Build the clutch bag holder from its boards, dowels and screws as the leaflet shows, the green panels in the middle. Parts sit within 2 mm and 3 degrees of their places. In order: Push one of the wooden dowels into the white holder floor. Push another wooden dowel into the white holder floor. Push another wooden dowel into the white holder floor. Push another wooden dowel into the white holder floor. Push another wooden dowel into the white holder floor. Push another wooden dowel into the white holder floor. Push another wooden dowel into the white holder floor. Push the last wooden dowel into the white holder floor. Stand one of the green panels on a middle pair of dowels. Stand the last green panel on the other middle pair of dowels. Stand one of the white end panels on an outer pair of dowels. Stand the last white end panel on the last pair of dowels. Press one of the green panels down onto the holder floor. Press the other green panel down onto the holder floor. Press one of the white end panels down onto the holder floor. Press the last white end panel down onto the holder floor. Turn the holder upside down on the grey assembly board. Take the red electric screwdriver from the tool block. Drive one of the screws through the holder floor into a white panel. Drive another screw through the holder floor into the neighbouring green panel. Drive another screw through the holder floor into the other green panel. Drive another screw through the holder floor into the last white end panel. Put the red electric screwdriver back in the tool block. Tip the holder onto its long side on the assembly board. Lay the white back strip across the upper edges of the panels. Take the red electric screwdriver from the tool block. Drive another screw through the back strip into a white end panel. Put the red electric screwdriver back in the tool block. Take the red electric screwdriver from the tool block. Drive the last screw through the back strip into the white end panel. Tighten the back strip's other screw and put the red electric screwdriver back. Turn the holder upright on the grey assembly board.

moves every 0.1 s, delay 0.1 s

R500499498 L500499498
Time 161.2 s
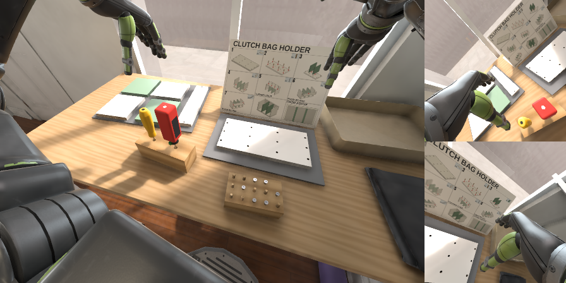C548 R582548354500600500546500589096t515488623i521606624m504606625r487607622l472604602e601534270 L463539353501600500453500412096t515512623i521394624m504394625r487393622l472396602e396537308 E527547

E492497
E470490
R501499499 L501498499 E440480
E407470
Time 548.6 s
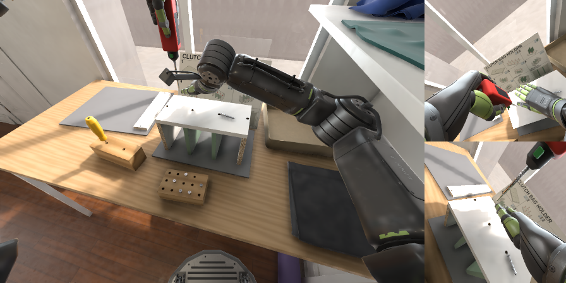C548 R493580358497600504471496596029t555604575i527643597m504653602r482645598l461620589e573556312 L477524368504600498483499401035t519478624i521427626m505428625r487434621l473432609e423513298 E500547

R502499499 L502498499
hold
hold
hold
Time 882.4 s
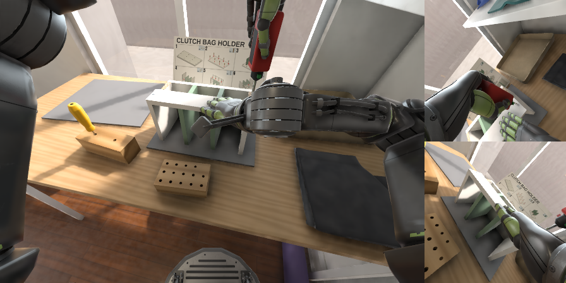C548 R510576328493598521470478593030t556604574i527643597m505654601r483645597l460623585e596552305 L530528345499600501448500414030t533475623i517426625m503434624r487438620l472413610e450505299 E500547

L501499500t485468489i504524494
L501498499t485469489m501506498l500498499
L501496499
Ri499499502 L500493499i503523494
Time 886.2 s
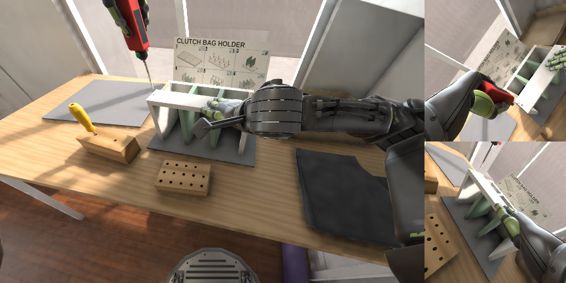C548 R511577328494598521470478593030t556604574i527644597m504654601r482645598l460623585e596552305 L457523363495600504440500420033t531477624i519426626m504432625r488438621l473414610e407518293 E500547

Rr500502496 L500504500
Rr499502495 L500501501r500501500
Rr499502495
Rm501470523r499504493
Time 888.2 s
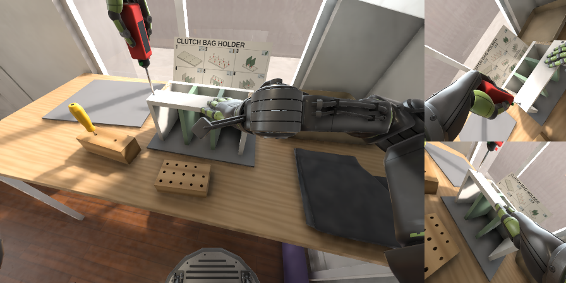C548 R510577328493598521470478593030t556604574i527643597m504654601r482645597l460623585e596552305 L456527363495600504440500420032t531477623i519426626m504432625r488439621l472413610e405520294 E500547

hold
hold
Rr500499501 Lt496469490m500506498r500498500
hold
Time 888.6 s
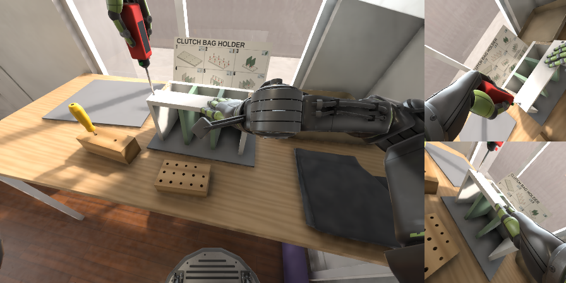C548 R510577328494598521470478593030t556604574i526643597m504654601r482645597l460623585e596552305 L456527363495600504440500420032t531477623i519426626m504432625r488437621l472413610e405520294 E500547

hold
Ri500498503 Lr500502499
hold
Rr500498502
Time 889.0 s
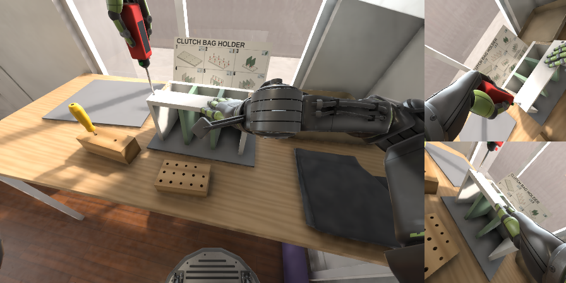C548 R510577328494598521470478593030t556604574i527644597m504654601r482645597l460623585e596552305 L456527363495600504440500420032t531477624i519426626m504432625r488437621l472413610e405520294 E500547

Ri500499502
Ri500498502
hold
hold
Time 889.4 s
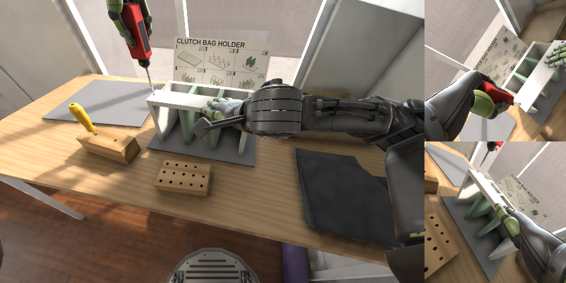C548 R510577328494598521470478593030t556604574i527644597m504654601r482645597l460623585e596552305 L456527363495600504440500420032t531477624i519426626m504432625r488438620l472413610e405520294 E500547

hold
hold
hold
hold
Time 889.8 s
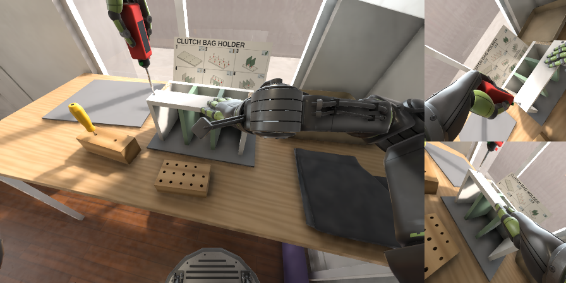C548 R510577328494598521470478593030t556604574i527643597m504654601r482645597l460623585e596552305 L456527363495600504440500420032t531477624i519426626m504432625r488438620l472413610e405520294 E500547

hold
hold
hold
hold
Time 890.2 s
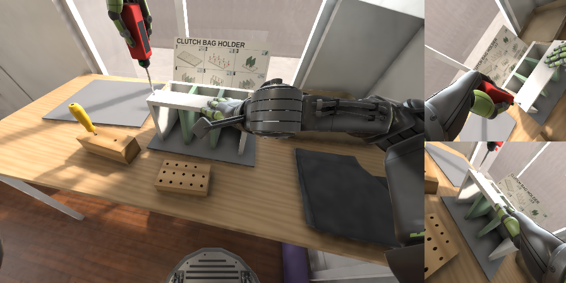C548 R510577328494598521470478593030t556604574i527643597m504654601r482645597l460623585e596552305 L456527363495600504440500420032t531477624i519426626m504432625r488438620l472413610e405520294 E500547

hold
hold
hold
Lt495470490r500501500
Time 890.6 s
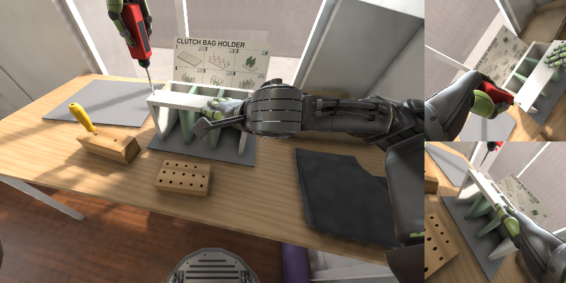C548 R510577328494598521470478593030t556604574i527643597m504654601r482645597l460623585e596552305 L456527363495600504440500420032t531477624i519426626m504432625r488438620l472413610e405520294 E500547

hold
Rr500498502
Lr500499501
hold
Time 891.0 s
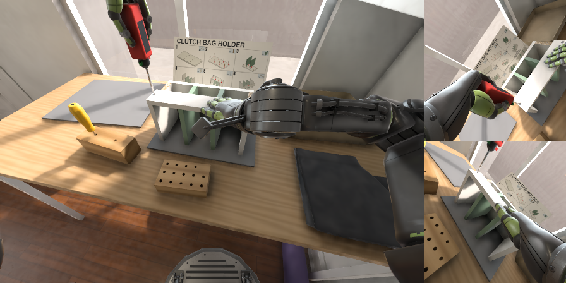C548 R510577328494598521470478593030t556604574i527643597m504654601r482645597l460623585e596552305 L456527363495600504440500420033t530477624i519426626m503432625r488438621l472413610e405520294 E500547

hold
Lr500498500
Rr500498503
hold
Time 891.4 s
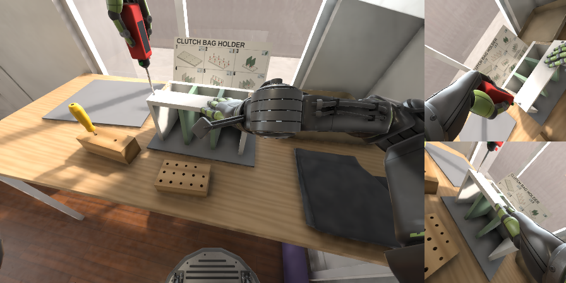C548 R510577328494598521470478593030t556604574i527643597m504654601r482645597l460623585e596552305 L456527363495600504440500420033t530477624i519426626m503432625r488437621l472413610e405520294 E500547

Lr500502499
Rr500499502 L500501501
Rr500498502 L500500502
L499500502
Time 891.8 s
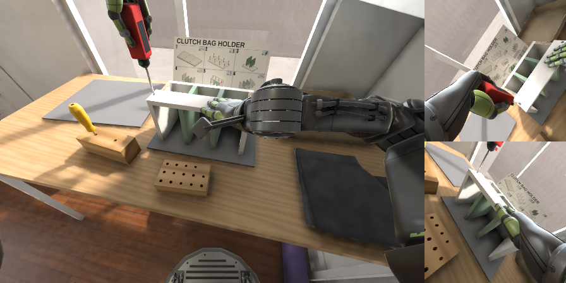C548 R510577328494598521470478593030t556604574i527643597m504654601r482645598l460623585e596552305 L456527363495600504440500420033t530477624i519426626m503432625r488438620l472413610e405520294 E500547

L499500501500500501500
Ri500498501 Le500498497
L500502500
hold
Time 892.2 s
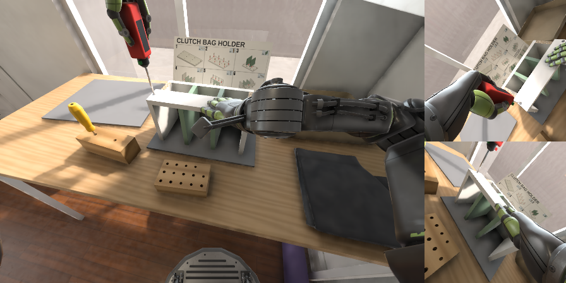C548 R510576328494598521470478593030t556604574i527643596m504654601r482645597l460623585e596552305 L456527363494600504440500420033t530477624i519426626m503432625r488438620l472413610e406519293 E500547

Ri500499501 L500503501
Ri501500501 L500504501
L500505501
Ri500499502
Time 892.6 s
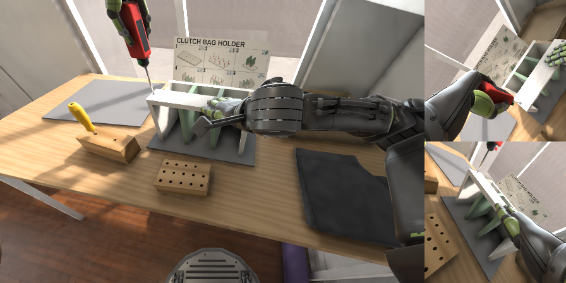C548 R510576328494598521470478593030t556604574i527644596m504654601r482645597l460623585e596552305 L456527363494600504440500420033t530477624i519426626m503432625r488438620l472413610e405519293 E500547

Ri500498502r500498502
Ri500498502
Rm501471523
hold
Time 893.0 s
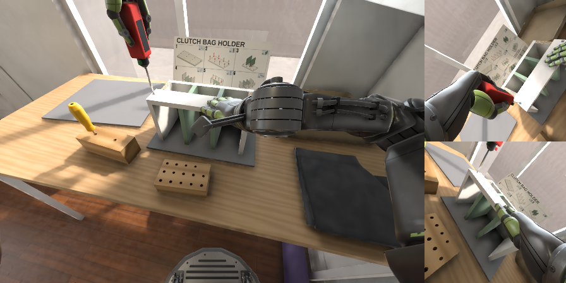C548 R510576328494598521470478593030t556604574i527643597m504654601r482645597l460623585e596552305 L456527363494600504440500420033t530476624i519426626m503432625r488438620l472413610e405519293 E500547

hold
hold
hold
hold
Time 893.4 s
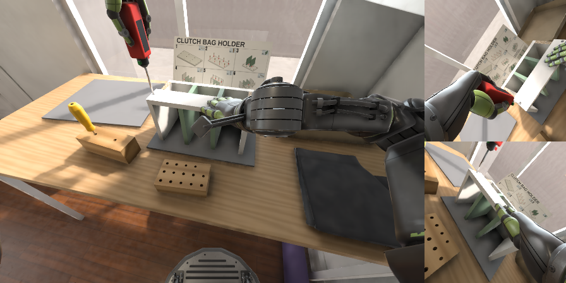C548 R510576328494598520470479593030t556604574i527643597m504654601r482645597l460623585e596552305 L456527363494600504440500420033t530477624i519426626m503432625r488438620l472413610e405519293 E500547

hold
Rm501470523 L500505502
hold
hold
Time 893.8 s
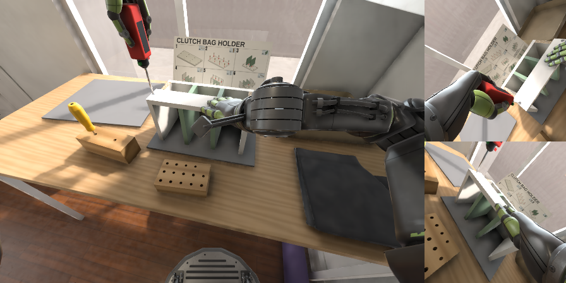C548 R510576328494598521470478593030t556604574i527643597m504654601r482645597l460623585e596552305 L456528363494600504440500420032t533476623i518426626m503433625r488438620l472413610e405519293 E500547

Ri499498502
Lt486473491m501503499r500501500
Ri500498503 Lt482475493
hold
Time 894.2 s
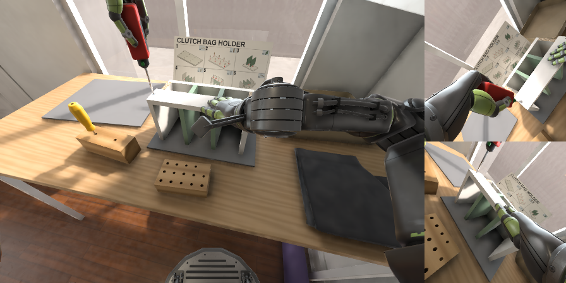C548 R511576328494598521470478593030t556604574i526643597m504654601r482645597l460623585e596552305 L455528364493600505443500418026t540471621i515425625m503435624r488439620l472413610e405519293 E500547

Ri500499502 Lt480477493r500499501
Ri500499502m502471523 Lt479477493m501504498r500498501
Ri500498502r501499502 Lt477477493
Ri500496505
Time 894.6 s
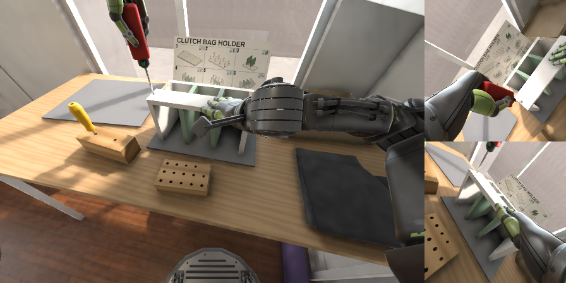C548 R511576328494598521470478593030t556604574i526643598m504654601r482645597l460623585e596552305 L455528364492600505444500417026t540471621i514425625m503435624r488437621l472413610e405519293 E500547

Ri500495505r501498502 Lt475477493i506524494
Ri501499500r501496504 Lt476471489i506529492m502506498
Rm502471522r501497503 Lt476465485i506533489m502508497l500499500
Rr501499501 Lt476464484i506532490
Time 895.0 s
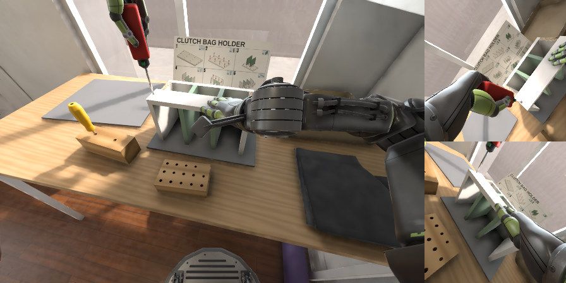C548 R511576328493598521470478593030t556604574i527643597m504654601r482644598l460623585e596552305 L455528364492600505444500417026t540471621i514425625m503435624r488437621l472413610e405519293 E500547

Lt475464484
Ri500498502 L503502500t475464483
L503503500
Lt474463483i506533489m501509496
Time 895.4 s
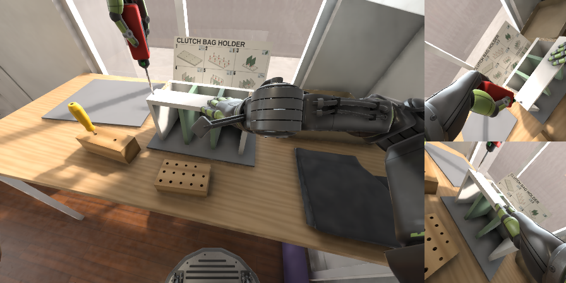C548 R511576328494598521470478593030t556604574i527643597m505654601r483645597l460623585e596552305 L455528364493600505443500418026t539471621i515424626m503435624r488437621l472412610e405519293 E500547

Ri500498503 L503504499
hold
Rm502471523r500499501 L502505500
Ri499499502
Rm502472522 L502506500
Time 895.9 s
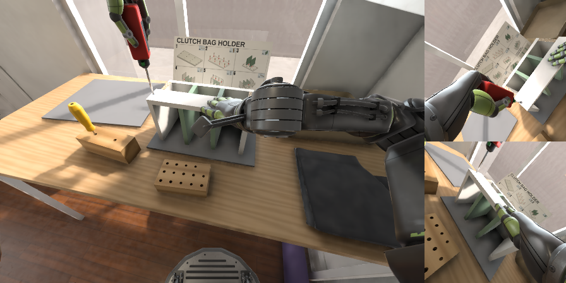C548 R511576328494598521470478593030t556604574i527643597m505654601r483645597l460623585e596552305 L455528364493600505443500418027t538471622i516424626m503434624r488437621l472412610e405519293 E500547

Ri500499500r500498502
Ri500499501 L502507500
Ri500498502
Ri500499501 L503508501
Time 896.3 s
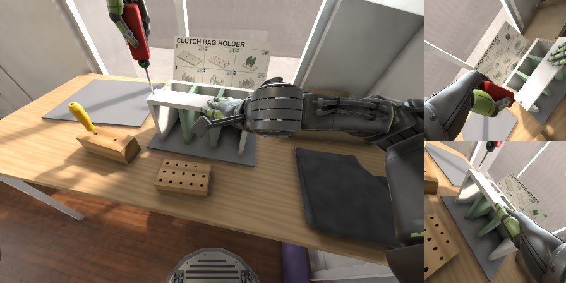C548 R511576328493598521470478593030t556604574i527643597m504654601r483645597l460623585e596552305 L455528364493600505444501417027t538471622i516424626m503435624r488437621l472412610e405519293 E500547

Ri500499500
L503509500
Ri500500499r499498502
Ri500500499 L502510501
